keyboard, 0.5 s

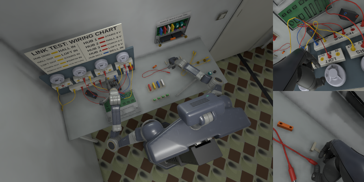R 290 1448 809, 0 100 0, -34 0 94, 10, tips 18 29 107, 18 65 108, 7 43 75, -10 40 66, -21 39 60. L -247 1148 527, -45 0 89, -23 -97 -11, 16, tips 15 -25 125, 15 -69 125, 6 -44 74, -10 -40 66, -22 -39 60. Base. Camera 1474, -3 93 36, 100 3 0

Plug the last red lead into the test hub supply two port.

R> a1 f25
